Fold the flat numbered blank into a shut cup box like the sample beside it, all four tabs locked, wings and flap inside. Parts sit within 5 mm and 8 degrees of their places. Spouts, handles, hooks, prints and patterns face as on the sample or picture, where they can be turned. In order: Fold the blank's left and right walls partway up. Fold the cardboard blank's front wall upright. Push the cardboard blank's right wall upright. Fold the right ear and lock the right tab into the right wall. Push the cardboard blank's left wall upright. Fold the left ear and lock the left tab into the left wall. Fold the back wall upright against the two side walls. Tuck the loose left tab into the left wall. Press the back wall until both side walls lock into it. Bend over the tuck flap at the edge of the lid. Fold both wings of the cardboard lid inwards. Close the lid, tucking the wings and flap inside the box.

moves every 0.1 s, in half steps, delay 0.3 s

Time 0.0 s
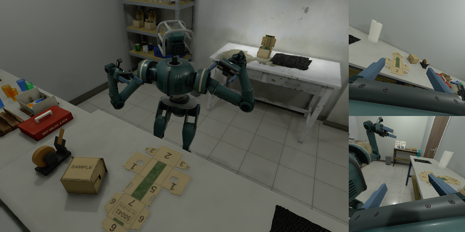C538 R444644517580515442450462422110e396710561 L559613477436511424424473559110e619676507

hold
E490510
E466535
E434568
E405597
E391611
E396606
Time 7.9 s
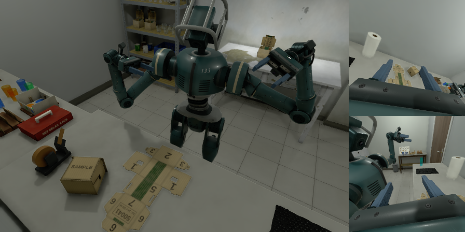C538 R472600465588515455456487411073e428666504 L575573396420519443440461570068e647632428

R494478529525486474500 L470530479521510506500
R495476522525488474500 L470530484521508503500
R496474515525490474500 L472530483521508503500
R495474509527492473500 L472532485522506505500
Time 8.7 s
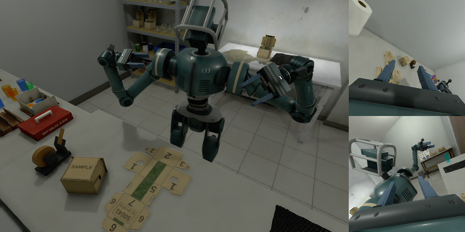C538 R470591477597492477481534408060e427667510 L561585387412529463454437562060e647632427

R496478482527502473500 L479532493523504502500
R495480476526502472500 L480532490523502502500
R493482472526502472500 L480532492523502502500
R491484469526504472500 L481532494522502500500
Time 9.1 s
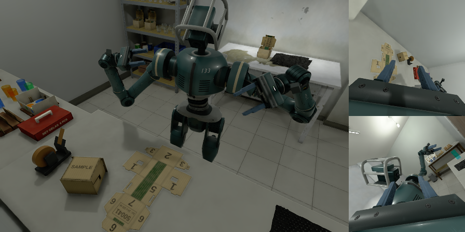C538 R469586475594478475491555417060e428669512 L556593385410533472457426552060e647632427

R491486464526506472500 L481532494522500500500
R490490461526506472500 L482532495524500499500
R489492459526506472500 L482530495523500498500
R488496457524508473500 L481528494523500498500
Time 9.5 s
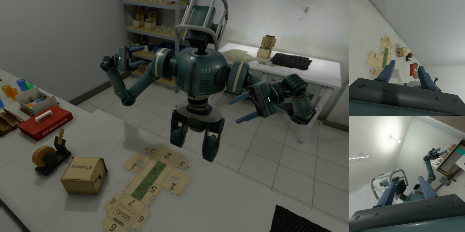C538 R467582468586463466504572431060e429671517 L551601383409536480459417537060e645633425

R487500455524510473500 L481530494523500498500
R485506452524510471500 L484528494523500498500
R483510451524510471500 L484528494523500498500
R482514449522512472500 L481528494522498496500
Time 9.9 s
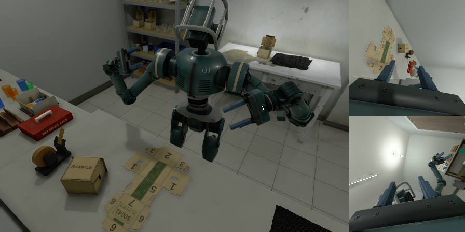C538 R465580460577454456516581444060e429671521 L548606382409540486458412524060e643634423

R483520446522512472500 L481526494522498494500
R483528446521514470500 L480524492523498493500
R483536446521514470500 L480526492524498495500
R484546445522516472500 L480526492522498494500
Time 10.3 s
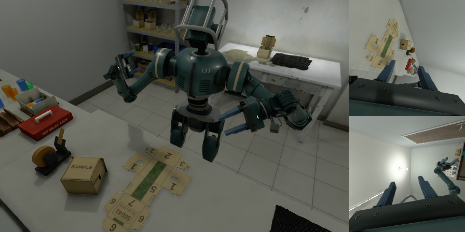C538 R461583448560447440532585457060e429671528 L543613380411544494455411506060e638637419

R489556445523516473500 L480526492521498492500
R492570448524516475500 L479524493522498491500
R495582449526516476500 L478526491522498491500
R500592453529516477500 L478524491520496490500
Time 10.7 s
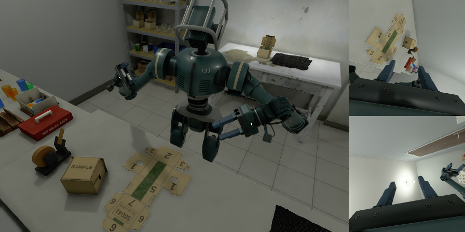C538 R458590438544446428544583465060e428669533 L539618379412548500452413492060e634638416

R500598460531514481500e462438518 L478524491520496490500
R498596468533512486500e461434510 L478526491522496489500
R493592472535512490500 L476526492521496488500
R489586477538512491500 L476526492519494489500
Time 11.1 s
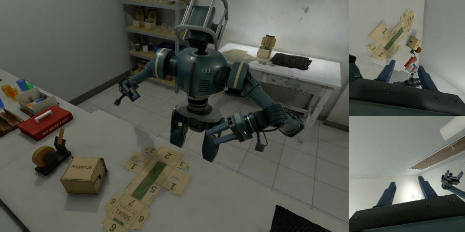C538 R458607427525455414556579475060e423662540 L535623377416553507447419478060e628639412

R484580481539510492500 L476524492519494489500
R482572486538510495500 L478526491518494487500
R483568488538508495500 L476526492518494487500
R484562490538508495500 L476526492518494487500
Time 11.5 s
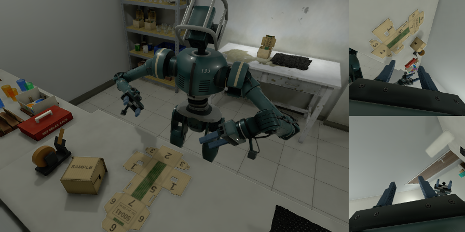C538 R456627421513476404562578489060e416649540 L530629375420559513441428464060e621639408

R484558490539506492500 L476526492518494487500
R487554491539504492500 L476528492517492485500
R492552493539502492500 L476530492517492485500e472492489
R496548493539500492500 L474532493517492485500
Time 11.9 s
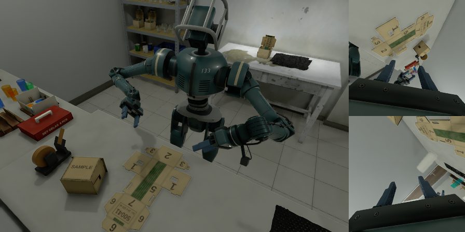C538 R452641418506503400564576506060e412641538 L524635373425564518437440452060e614639405

R501546493539496492500 L475532494515492486500
R505542491539494492500 L477534494515492486500
R507538492537492493500 L477536494515490486500
R511534490537488493500 L475540494515490486500
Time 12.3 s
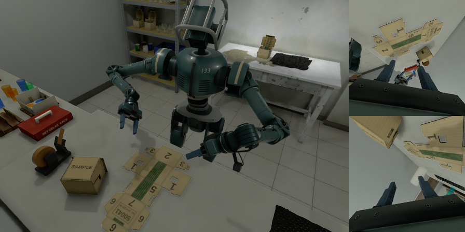C538 R450654416505533406569567527060e409634532 L518642371432570524433456440060e606637402

R513532489537484493500 L476544496515488486500
R514528487534482492500 L477548498516488488500
R513526485533480490500 L477550498517488489500
R513524480530478488500 L478556500517488489500
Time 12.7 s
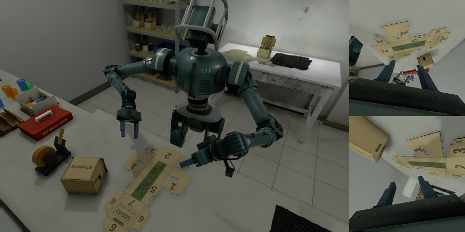C538 R451661415512554417570555546060e408632526 L514649370438573527434469432060e601638401

R511524477529478486500 L477560502515488490500
R507526474528478484500 L478562504514486493500
R503528470523476480500 L480564505515486495500
R498538468520478477500 L484564508514488497500
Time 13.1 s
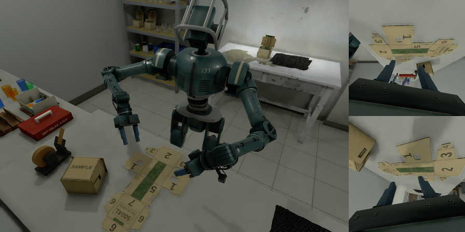C538 R453667411527571435565536567060e409631515 L509660370441575531438484423060e595641401

R494546470516480474500 L486562509513488500500
R492548475513484476500 L490552507510490502500e503522510
R489546481508490480500 L493540508507492501500
R491528491504496489500 L495522504
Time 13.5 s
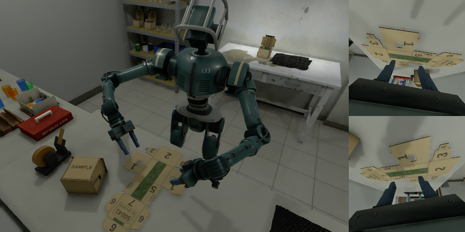C538 R454673405547576455556514582060e412634503 L504674371441573534445495416060e591646403

R496510497 L499508503503498501500
R500500500500500500500
R500500500
hold
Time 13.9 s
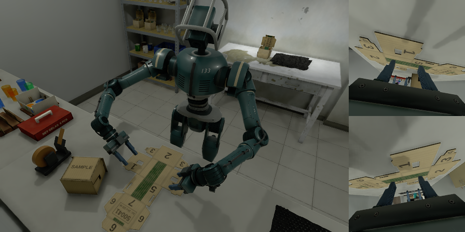C538 R452682401562571465549500587060e417640495 L503683372439571535450500413060e591650404

hold
R509516496 L487510506
R518532491 L477524511
R520542490 L476534514499500498500
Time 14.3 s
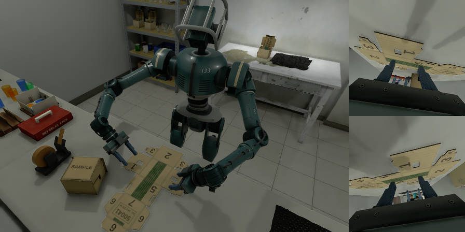C538 R452682401562571465549500587060e417641495 L503682372438571535451500413060e591651405

R513542494 L483536511
R509536496 L489532505
R505530497 L495528503
R502520499e502502499 L498520501
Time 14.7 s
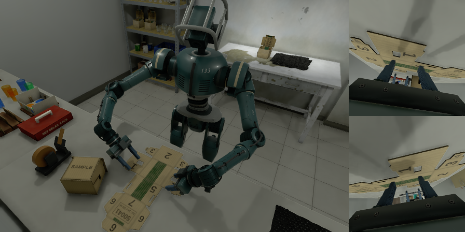C538 R455689399562571465549500587060e418643493 L499688375439571535451500413060e589652405

R500514500 L498514501
hold
R500508500 L500506500
hold
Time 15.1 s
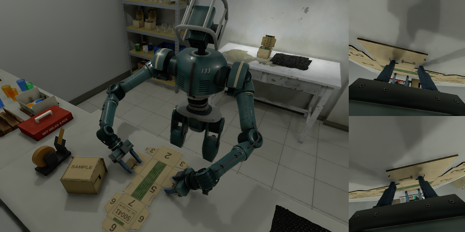C538 R456694399562570465549500587060e420646492 L498693375439571535451500413060e587655407

hold
R500508500501500502479 L500506500500500500479
hold
hold
hold
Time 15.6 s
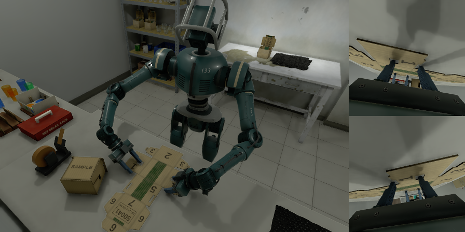C538 R456694399562570465549500587059e420646492 L498693375438571534451500413060e587655407

hold
hold
R499502498504500509500 L497502499496500491500
R501494497512500521500 L495494498488500479500
R504486498517500530500 L494486501483500470500
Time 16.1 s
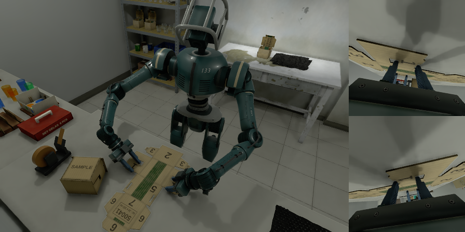C538 R457694399562570465549500587045e420646492 L498693375438571535451500413045e587655407

R508484498518500533500 L491484504482502469500
R512486497518500531500 L490486507481500469500
R514486493514498533500 L488486508479500470500
R517482494510500533500 L486482509476500474500
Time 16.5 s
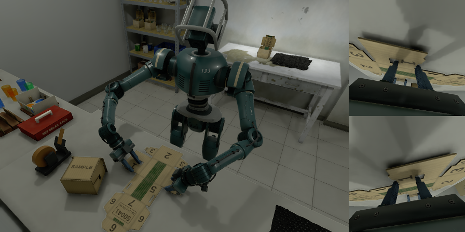C538 R456693399549583472550500587045e420639487 L497691375451583527451500413045e584650404

R518478496503500534500 L486478513472500480500e482472491
R521476497499500534500 L486476516470500484500e489472492
R521476498495502536500 L486474518469498486500
R525474501492502535500e513464476 L487474520467498492500
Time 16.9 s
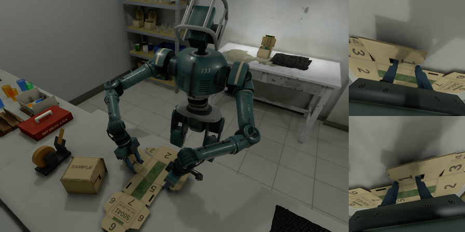C538 R457690399527594480550503586045e422633481 L496689376470594513451497413045e580645402

R524474504487502533500e509464482 L490472520464498495500
R526474507481502529500 L494472523465498501500
R525474510475502526500 L494472525464498509500
R524474513469500524500 L497474526465498515500
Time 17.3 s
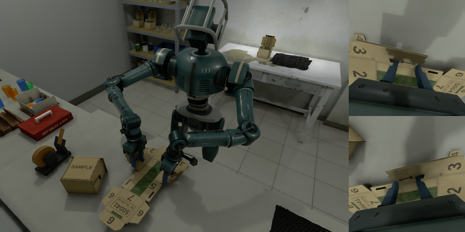C538 R459685399499598479549518585045e425625476 L495684378482598489452482414045e578639401

R524476517467500518500 L501476529465500519500
R522482514473498513500 L501482524475502517500
R519490506 L497490517489502510500
R514500493503498496500 L487500506505502502500
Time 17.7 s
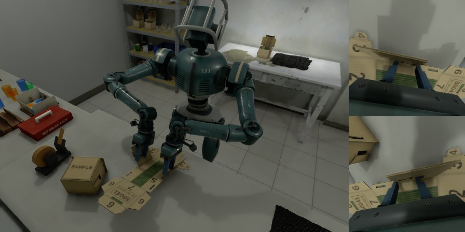C538 R463679401478590464545543578045e425620475 L496678382481591462455458421045e581638400

R511508481518498487500 L479508497521502492500
R506516475528498480500 L476516492531502487500
R498520477530498474500 L480520485536502487500
R494520483526498476500 L489520486533502491500
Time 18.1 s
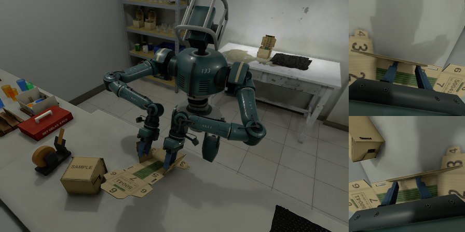C538 R466677403472585455542553574045e424620475 L496675385476585453457448426045e583638400

R488520490519498480500 L499520485526500494500
R485520496514500484500 L506518484522500494500
R480520501514500487500 L511520481520500495500
R476526501517500485500 L513526480521500492500
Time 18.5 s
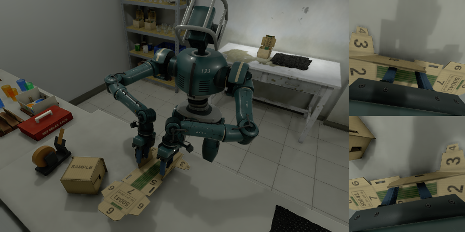C538 R465681399486596474547529583045e427621472 L493679382485596475452471417045e575637400

R475534499524500481500 L514536478527500487500
R479532499523500484513 L510532484525500488513
L505516493513500494500
L502502499
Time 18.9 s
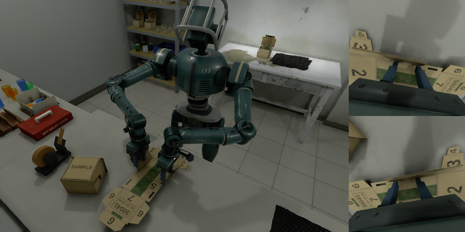C538 R461685398499599485549514586045e427625472 L494684378489599491451487414045e573638401

R503496501500500500500
R500500500
hold
hold
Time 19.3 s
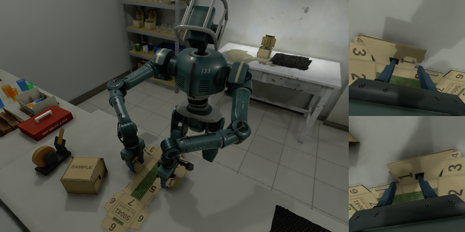C538 R458689398506600496550501587058e430627470 L495688376494600503450500413058e569639402

hold
R506480490495500494500 L496474524502500504500
R514462478490500485492 L491452551502500508492
R519462466486500476500e498494501 L490452571502502513500
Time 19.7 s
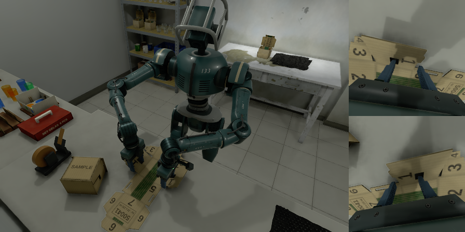C538 R458689398506600496550500587058e430627470 L495688376494600503450499413058e569638402

R525476459483500470500 L489468583504502513500
R525494456482500469500 L487480588505500515500
R525512459483500470500 L487488591505500515500e519518502
R516532470487500478500 L487496591505502515500
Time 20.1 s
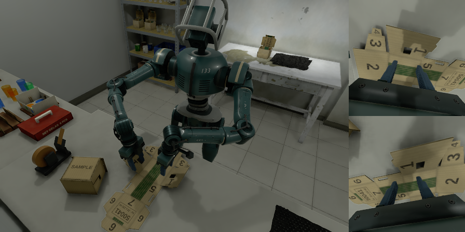C538 R461683393519597488550501587050e429626471 L494679388487599504450497414050e573638401

R511546481493500486500 L487500591505502515500
R506546490496500493500 L486508589505500515500
R503538496 L487516588503500514500
R500528500 L488532584504502513500
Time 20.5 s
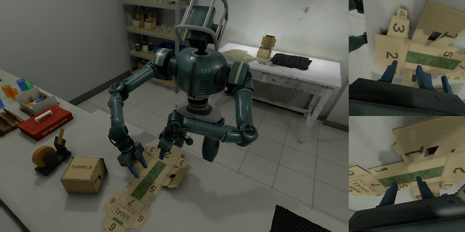C538 R466687385537590479550500587050e431633470 L491677407476597507450494414050e577642402

R500520500 L488544575504502513500
L491550551
L496548524502500504500
L498532505
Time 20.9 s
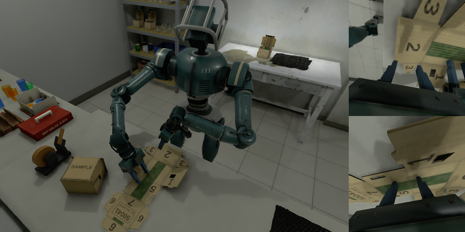C538 R466694385539589478550500587050e433638470 L488683426466594509450491414050e578650405

hold
hold
hold
hold
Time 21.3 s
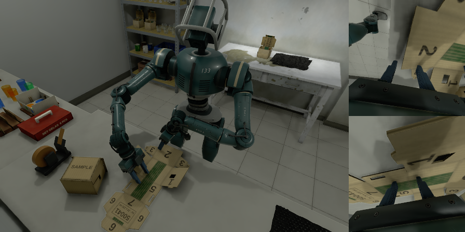C538 R466694385539589478550500587050e433638470 L487691431463592510451490414050e579656408

hold
L498500496
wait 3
L495500489
L492496479501502502500
